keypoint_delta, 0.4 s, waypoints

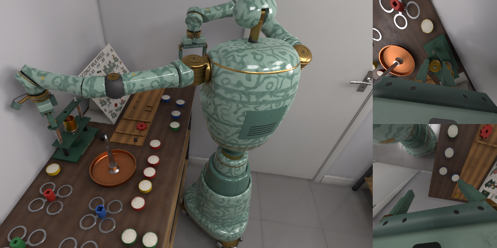R 54 578 1137, 1 100 0, -96 1 -27, 110. L -518 671 735, 3 100 1, -59 1 81, 29. Base. Camera 892, 3 67 74, 100 -4 0

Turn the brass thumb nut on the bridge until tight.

R501500500499501501499499500 L500499501492501512509500488 B500500500
